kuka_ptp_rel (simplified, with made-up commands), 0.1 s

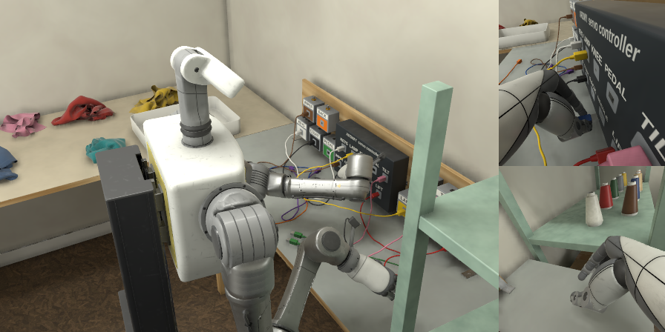R joints -1 5 -44 120 -50 -94 121, 502 -140 923, 68 18 -71, 26 -97 0, 12, tips 15 31 134, 17 71 135, 7 47 80, -11 43 71. L joints 29 25 -34 89 -9 -109 139, 671 347 878, 47 10 -88, 21 -98 0, 1, tips 17 -39 134, 17 -63 136, 7 -50 67, -11 -47 59. Torso joints 790. Base. Camera -159 -1010 1916, 26 81 -52, 94 -33 -4

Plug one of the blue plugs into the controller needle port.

R: GRIP(12.0)
L: PTP_REL {A1 0.10, A2 -0.04, A3 0.01, A4 -0.26, A5 0.01, A6 0.17, A7 0.00}
L: GRIP(0.5)
L: SET_thumb({thumb_x -0.2, thumb_y -1.1, thumb_z -0.6})
